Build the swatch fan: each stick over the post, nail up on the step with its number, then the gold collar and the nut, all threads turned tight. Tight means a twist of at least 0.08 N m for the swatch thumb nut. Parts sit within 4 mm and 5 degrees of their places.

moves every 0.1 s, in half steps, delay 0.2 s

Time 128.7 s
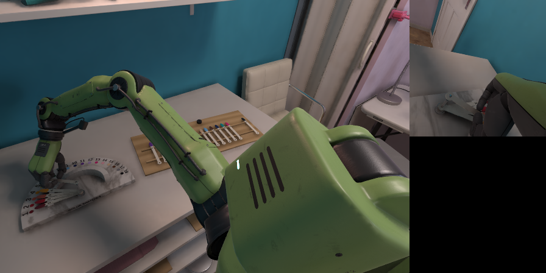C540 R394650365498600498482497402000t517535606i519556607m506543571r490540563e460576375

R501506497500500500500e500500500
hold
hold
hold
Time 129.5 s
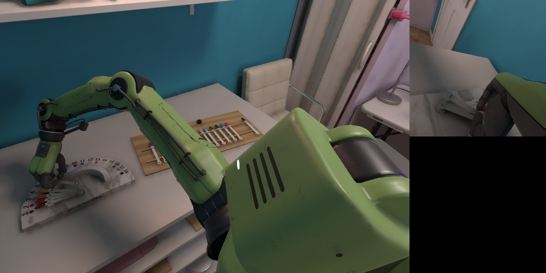C540 R394650365498600498482498402000t517535606i519556607m506543571r490540563e460575376

R501522502500510500500
R500524500502508499500
R500522500502508499500
R500518500502506499500
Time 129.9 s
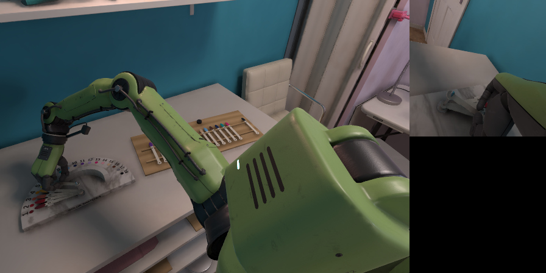C540 R394655365499600498474498403000t517535606i519556607m506543571r490540563e461577377

R500514500502506499500
R500510500
hold
hold
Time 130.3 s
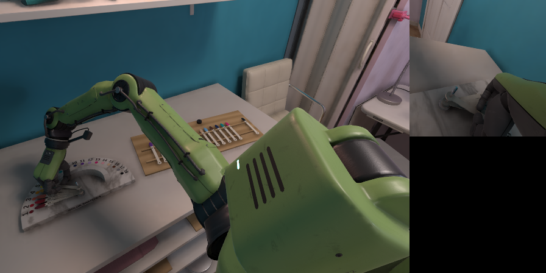C540 R394658365500600499470499405000t517535606i519556607m506543571r490540563e461578377

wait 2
Ri500499500
Rt500498500i500502500
Rt500497500i500503500
Rt500496500i499505500
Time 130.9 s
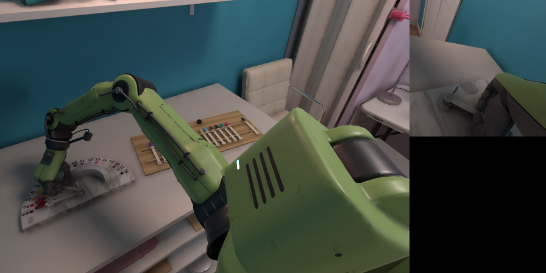C540 R394658365500600499470499405000t517534606i519556608m506543571r490540563e461578377

Rt500499500i499504500m500500502r500500502
hold
Rt501501501m500500502r500500502
Ri500501500m500500502
